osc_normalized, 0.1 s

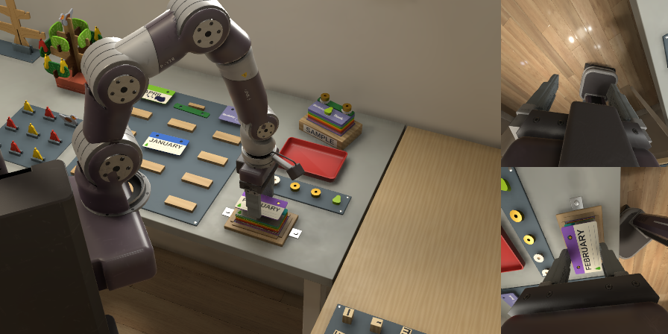R 81 -483 65, 0 0 -100, -71 70 0, 55. L 451 236 100, 0 0 -100, 0 -100 0, 94. Base. Camera -987 -96 1235, 69 -24 -69, -35 -94 -3

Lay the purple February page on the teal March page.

[0.000, 0.000, -0.028, 0.000, 0.000, 0.000, -0.07, 0.000, 0.000, 0.000, 0.000, 0.000, 0.000, -1.00, 0.000, 0.000, 0.000]
